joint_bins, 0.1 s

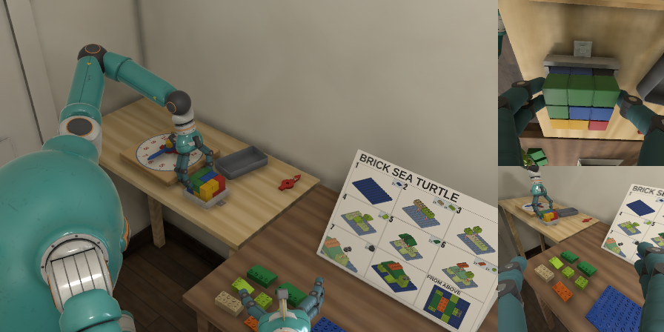R joints 32 60 42 103 -54 90 -143, 443 -342 225, 30 91 -28, 95 -28 13, 126, tips 0 -75 146, 12 74 147, -12 74 147. L joints 111 109 -86 134 -80 60 81, 409 287 62, 15 -23 -96, 84 54 0, 77, tips 0 47 145, 12 -47 147, -12 -47 147. Torso joints 337. Base. Camera 182 -974 1013, 24 78 -58, 96 -29 1

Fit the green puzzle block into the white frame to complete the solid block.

128 128 128 128 128 128 128 255 128 128 128 128 128 128 128 128 128 129 128 129 128 129 129 128 158 128 149 130 128 112 129 128 112 129 128 128 128 128
